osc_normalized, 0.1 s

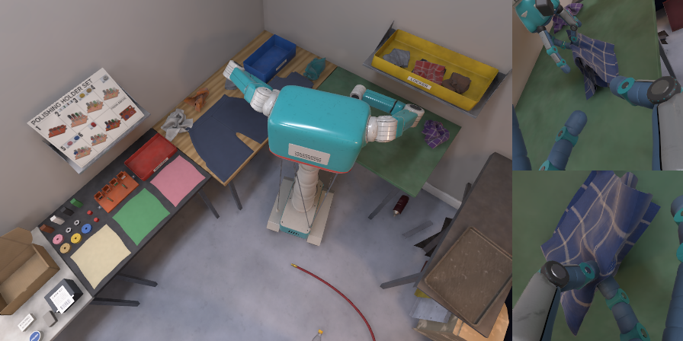R 364 -145 920, -1 0 -100, 96 -29 -1, 0, tips 0 -6 122, 75 0 121, 0 7 122, -76 0 122. L 294 101 982, 5 -95 -32, -99 -10 13, 32, tips 0 23 123, 95 0 109, 0 -23 124, -95 0 110. Base. Camera -792 -85 2350, 40 22 -89, 35 -93 -8

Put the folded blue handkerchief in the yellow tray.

[0.006, 0.000, 0.040, 0.000, 0.000, 0.000, 1.00, 0.000, 0.000, 0.000, 0.000, 0.000, 0.000, 0.000, 0.000, 0.000, 0.000, 0.000, 0.000, 0.000, 0.000, 0.000, 0.000, 0.000, 0.000, 0.49, 0.000, 0.000, 0.000, 0.000, 0.000, 0.000, 0.000, 0.000, 0.000, 0.000, 0.000, 0.000, 0.000, 0.000, 0.000]
